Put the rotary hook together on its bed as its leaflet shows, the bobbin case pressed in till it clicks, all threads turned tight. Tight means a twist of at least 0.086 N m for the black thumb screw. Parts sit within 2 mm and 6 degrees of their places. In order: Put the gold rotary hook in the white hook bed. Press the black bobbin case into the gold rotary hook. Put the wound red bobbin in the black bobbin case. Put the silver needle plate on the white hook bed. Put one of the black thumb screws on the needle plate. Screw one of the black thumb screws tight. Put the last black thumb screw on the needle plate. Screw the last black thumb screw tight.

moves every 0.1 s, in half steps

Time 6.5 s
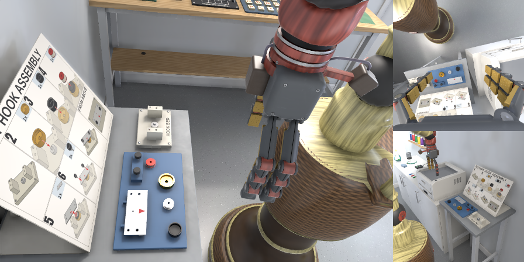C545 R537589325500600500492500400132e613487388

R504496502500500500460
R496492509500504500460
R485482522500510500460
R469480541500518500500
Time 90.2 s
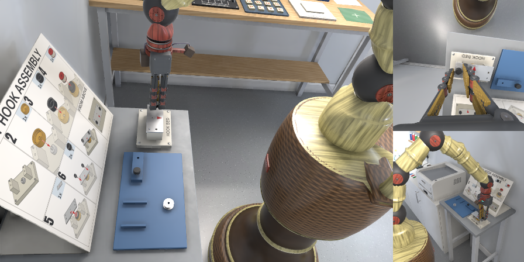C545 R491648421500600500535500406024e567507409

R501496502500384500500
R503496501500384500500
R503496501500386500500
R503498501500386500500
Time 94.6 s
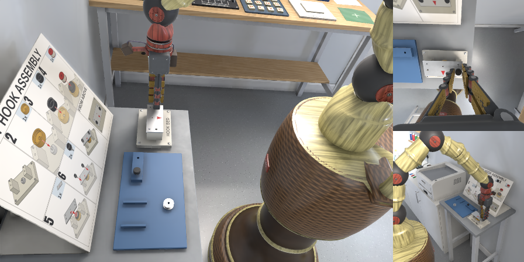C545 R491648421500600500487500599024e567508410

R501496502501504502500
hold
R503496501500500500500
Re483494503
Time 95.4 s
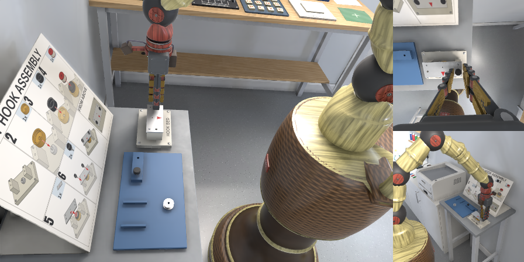C545 R491648421500600500489500599025e567507409

R503496501500408500500
R503498501500386500500
R503498501498386501500
R503498501498384501500
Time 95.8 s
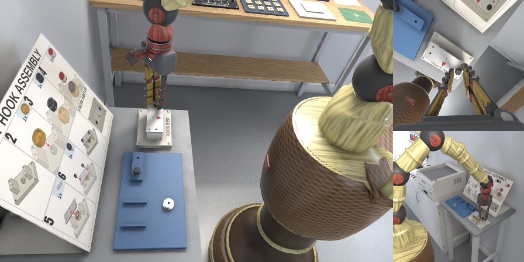C545 R491649421500600500426500568025e567507409

R501496502500384500500
R501496502501384502500
R503496501500386500500
R503498501500386500500
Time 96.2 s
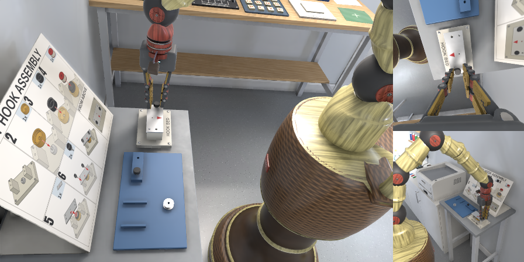C545 R491648421500600500400500492025e567507409

R503498501500386500500
R503498501500384500500
R503496501500384500500
R501496502500384500500
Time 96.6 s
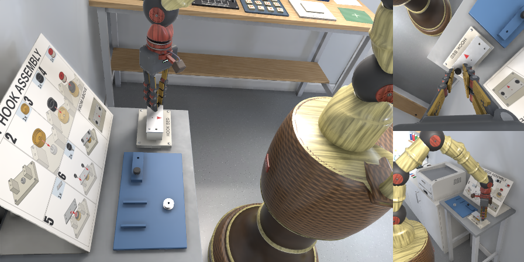C545 R491648421500600500438500421025e567507409

R501496502500386500500
R503498501500386500500
R503498501500384500500
R503498501500384500500
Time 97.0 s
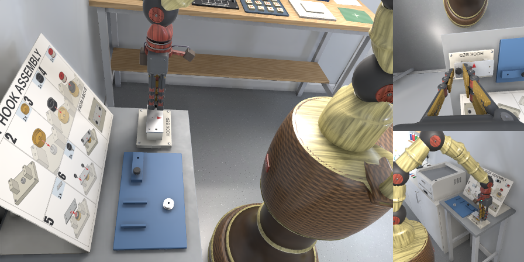C545 R491649421500600500516500401025e567507409

R503496501500386500500
R503496501500386500500
R501496502498384501500
R501496502498384501500
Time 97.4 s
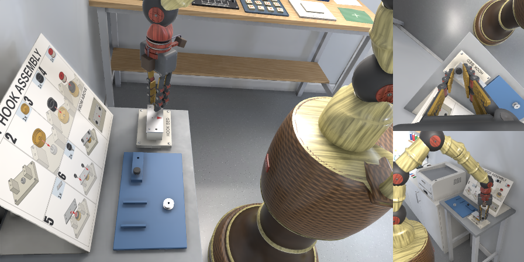C545 R491648421500600500583500445025e567507409

R504498502500386500500
R503498501501386502500
R503496501501384502500
R503496501500384500500
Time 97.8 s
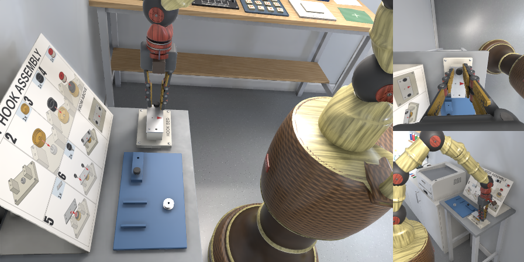C545 R491648421500600500597500523025e567507409

R503496501500384500488
R501498502500386500500
R501496502500392500500
R503496501500430500500
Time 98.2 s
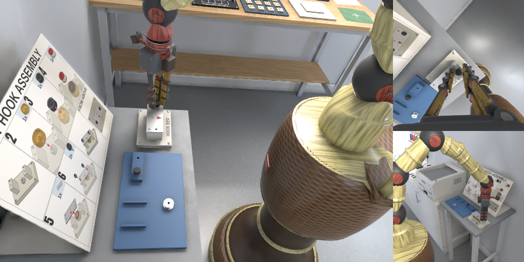C545 R491648421500600500550499586021e567508409

hold
hold
R503496501498508501500
R503496501498546501500
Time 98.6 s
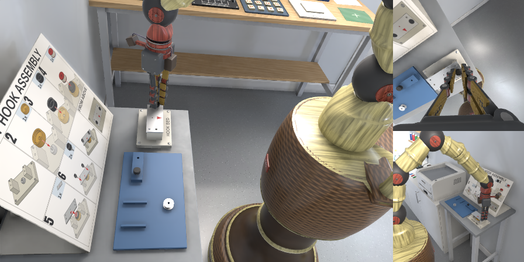C545 R491648421500600500541500591017e567507409

R503496501500588500500
R503496501500610500500
R502496499500614500500
R502496499500614500500
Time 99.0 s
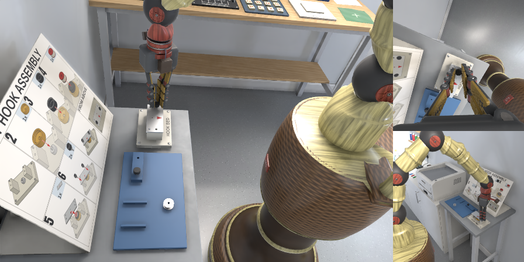C545 R491648421500600500590500543017e567507409

R502496499500616500500
R501496497500616500500
R499496498498616501500
R499496498498614501500
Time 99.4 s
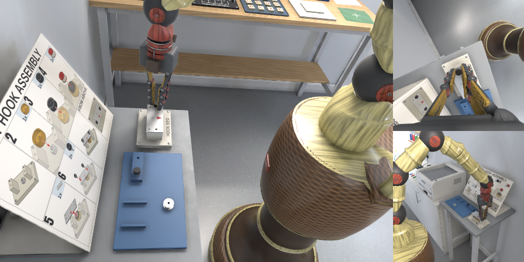C545 R492648421500600500593500463017e567508409

R499496498498614501500
R497496499500614500500
R497496499500616500500
R497496499499616503500
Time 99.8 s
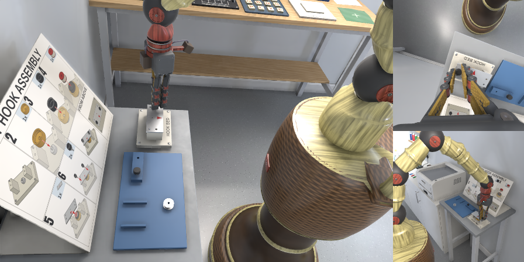C545 R492649421501600500536500407016e567508409

R497496499499616503500
R496496500499614503500
R497496502500614500500
R497496502501616502500
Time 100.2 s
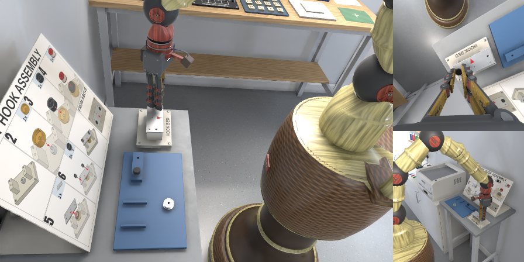C545 R492649420501600500457500410016e567508409

R497496502501616502500
R497496502499614503500
R498496504499614503500
R498496504501616502500
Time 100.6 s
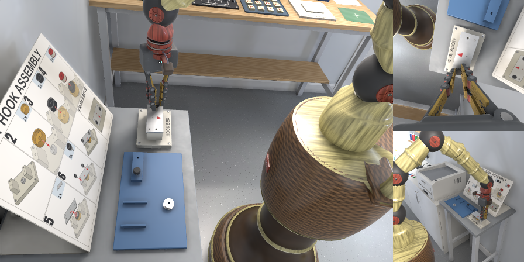C545 R492649420501600499404501471016e567508410

R498496504501616502500
R499496503501616502500
R499496503501614502500
R499496503501614502500
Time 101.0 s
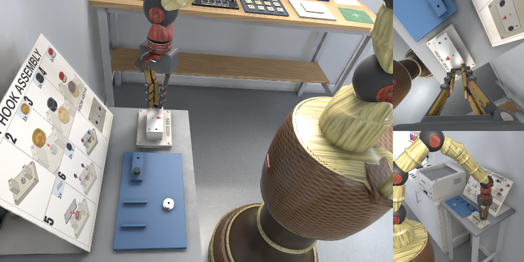C545 R491649420500600499414501550016e567508409

R500496504503614501510
R500496504502616499508
R500496504500608500500
R502496503501570502500
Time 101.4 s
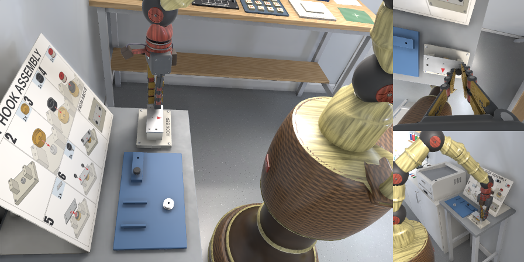C545 R491649420501600500477501597016e567508410

hold
Re481496504
R502498499500500500500
hold
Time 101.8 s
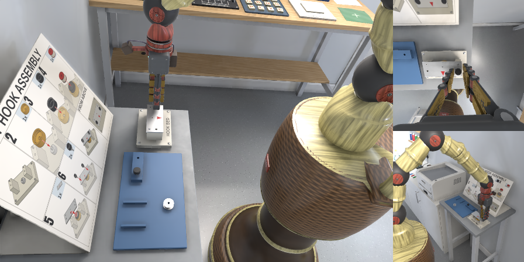C545 R491648421500600500488500599024e567507409

hold
hold
R504496502500454500500
R501496502500408500500
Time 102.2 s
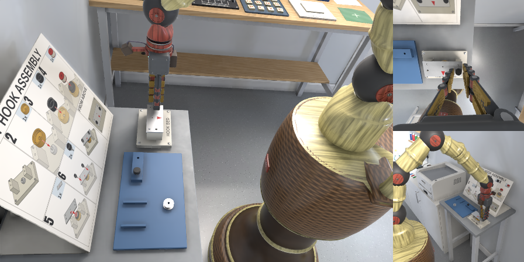C545 R491649421500600500478500597024e567507409

R501498502500386500500
R503498501500386500500
R503498501498386501500
R503496501498384501500
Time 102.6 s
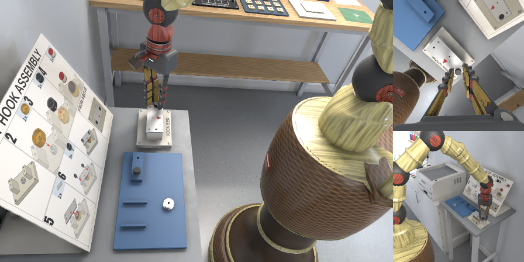C545 R491649421500600500414500551024e567507409

R504496502500384500500
R501496502500384500500
R501498502500386500500
R503498501500386500500
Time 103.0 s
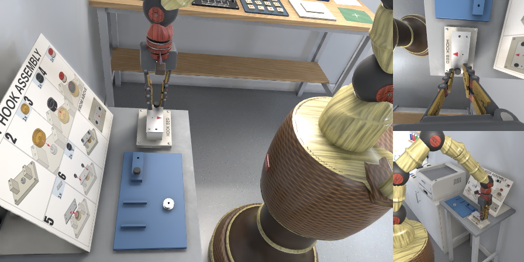C545 R491649421500600500404500471024e567507409

R503498501500386500500
R503496501500384500500
R503496501500384500500
R503496501498386501500
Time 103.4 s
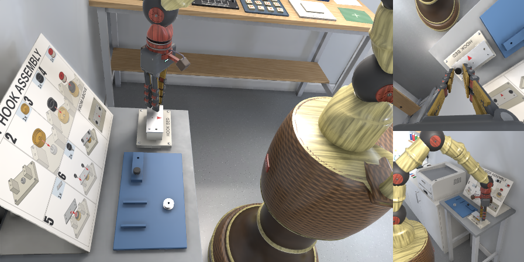C545 R491649421500600500456500410024e567507409

R503496501498386501500
R501498502500384500500
R501498502501384502500
R503498501501386502500
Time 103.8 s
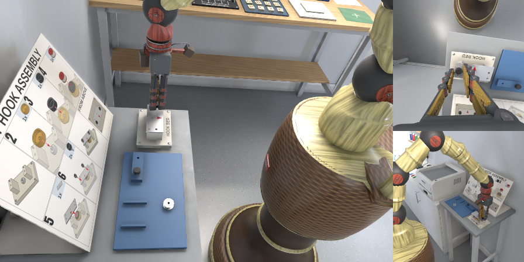C545 R491649421500600500536500407024e567508410

R503496501500386500500
R503496501500384500500
R501496502500384500500
R503496501500386500500
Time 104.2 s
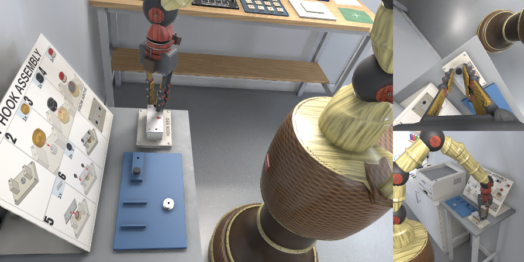C545 R491649421500600500593500463024e567508409

R503496501500386500500
R503498501500386500500
R501498502498384501500
R501496502498384501489
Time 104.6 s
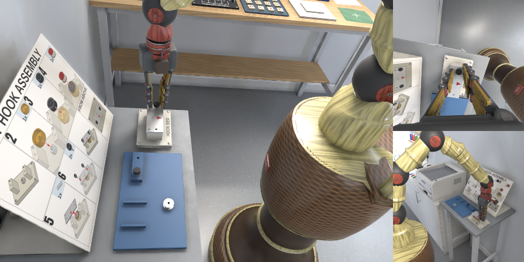C545 R491649421501600500590499543024e567508409

R503496501501386502500
R503496501501392502500
R503496501500430500500
hold
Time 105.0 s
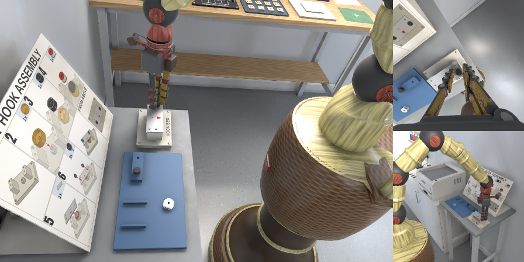C545 R491648421500600500541500591023e567508409

hold
R503498501498508501500
R503498501498546501500
R503498501500588500496
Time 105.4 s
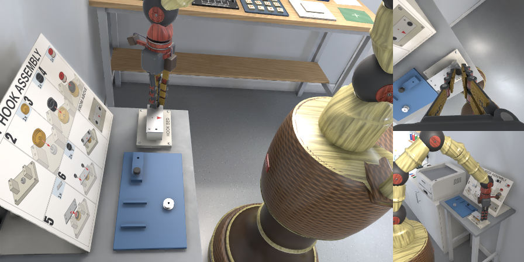C545 R491648421500600500551500586017e567508409

R503498501500610500500
R502498499500614500500
R502498499500614500500
R502498499500614500500
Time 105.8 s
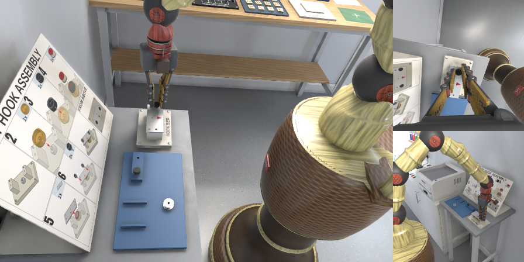C545 R491648421500600500597500524016e567508409

R502498499500616500500
R499498498500616500500
R499498498498616501500
R499498498498614501500
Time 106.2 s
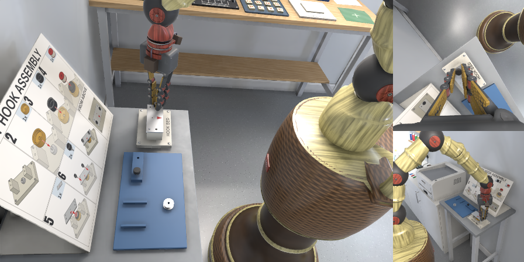C545 R492649421500600500583500445016e567508409

R497498499498614501500
R497498499500616500500
R497498499498616501500
R497498499499614503500
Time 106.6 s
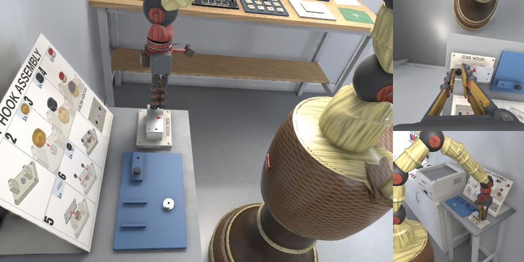C545 R492649421501600500516500401016e567508409

R496498500499614503500
R496498500501616502500
R497498502501616502500
R497498502501614502500
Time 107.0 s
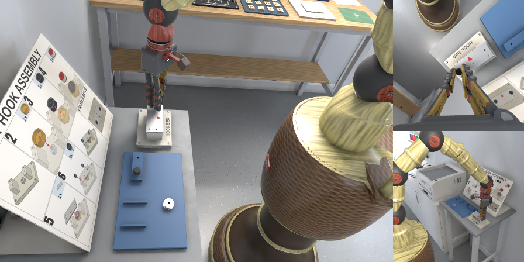C545 R492649420501600500439501421016e567508409

R497498502499614503500
R498498504499616503500
R498498504501616502500
R498498504501616502500
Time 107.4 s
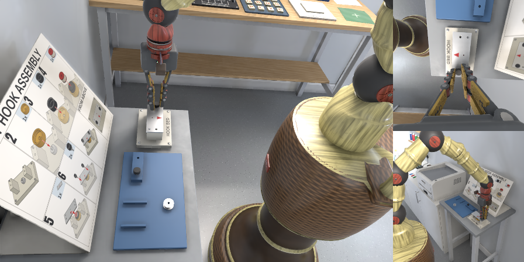C545 R492649420501600500400501491016e567508409

R498498504501614502500
R500498504501614502500
R500498504501616502500
R500498504501616502510
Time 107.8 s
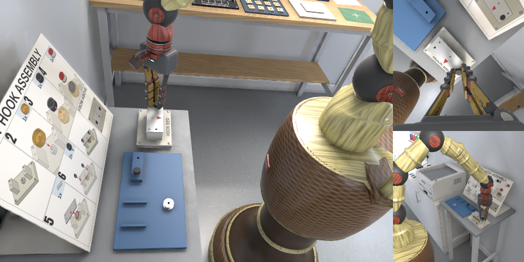C545 R491649420500600499426501567016e567508409

R500498504501614502508
R502498503502606499500
R502498503502570499500
Re485492502
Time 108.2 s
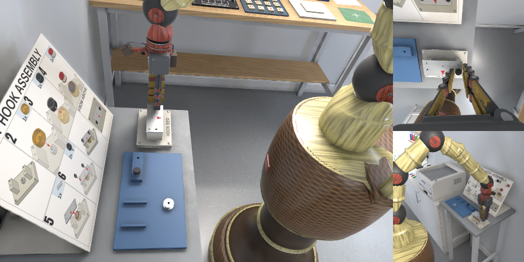C545 R491649421501600500486500599025e567508409

R503496501501504502500
R503496501
hold
hold
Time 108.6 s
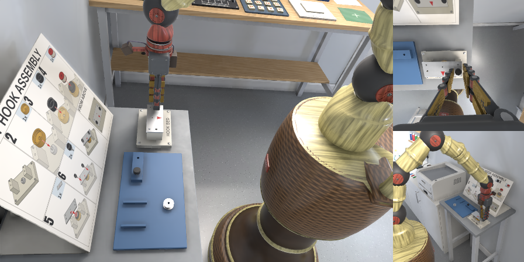C545 R491649421500600500488500599025e567507409

hold
R501498502500456500500
R503498501500410500500
R503496501500386500500
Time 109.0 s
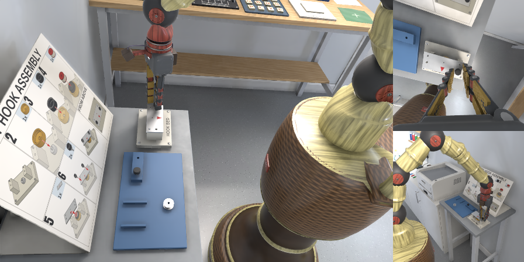C545 R491649421500600500450500587024e567507409

R503496501498386501500
R503496501498386501500
R503498501500386500500
R501498502500386500500
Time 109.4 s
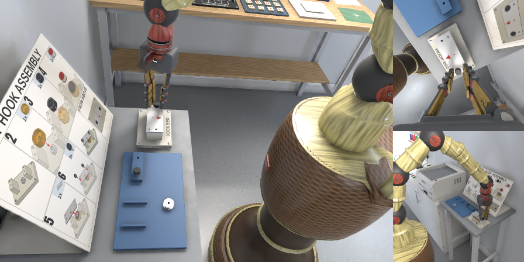C545 R491649421500600500403500523024e567507409

R501498502500386500500
R503496501500386500500
R503496501500384500500
R503496501500384500500
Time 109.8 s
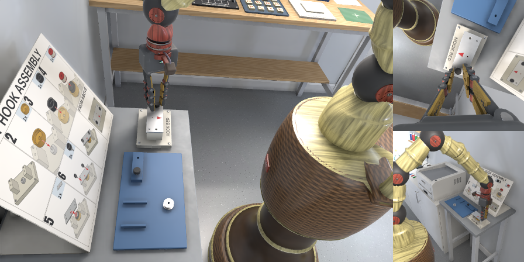C545 R491649421500600500417500444024e567507409

R503498501500386500500
R503498501500386500500
R501496502498386501500
R501496502498386501500
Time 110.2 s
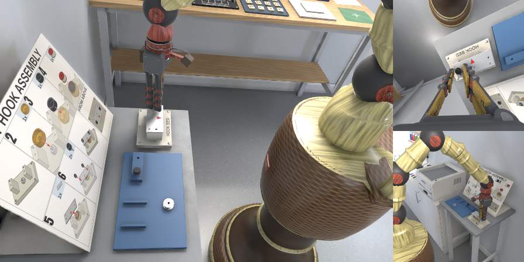C545 R491649421500600499484499401024e567508410

R503496501500386500500
R503498501501386502500
R503496501501386502500
R503496501500386500500
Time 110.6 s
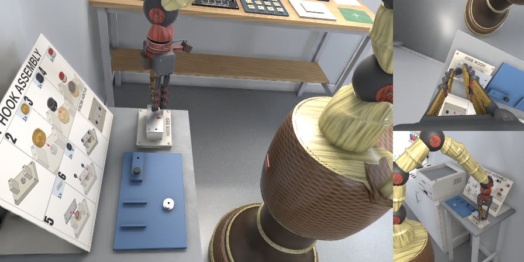C545 R491649421500600500561500421024e567507409

R501496502500386500500
R501498502500386500500
R503498501500386500500
R503496501500386500500
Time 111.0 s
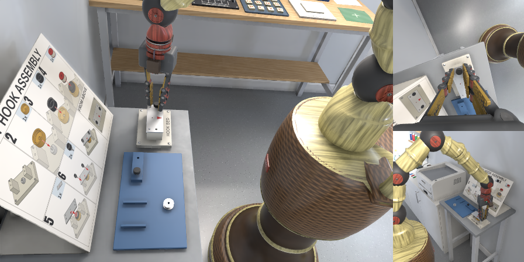C545 R491649421501600500600499490024e567508409

R503496501500386500500
R503496501498386501500
R503498501498386501484
R501498502501386502500
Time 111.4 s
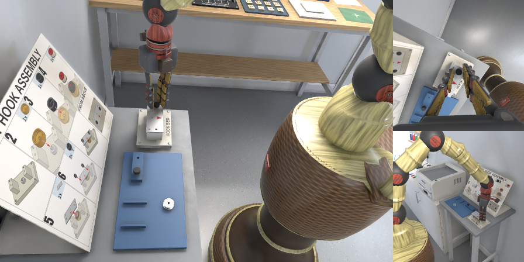C545 R491649421500600500575500566024e567508409

R501498502501392502500
R503496501500430500500
hold
R503496501500496500500
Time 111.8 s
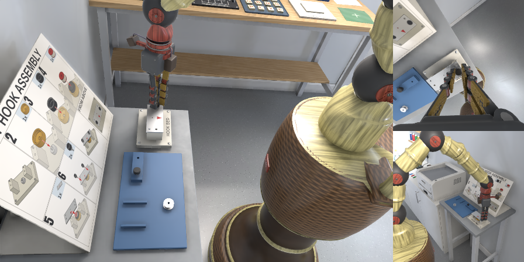C545 R491649421500600500543500591017e567508409

R503496501498506501500
R503496501498542501500
R503496501500584500500
R503496501500606500500
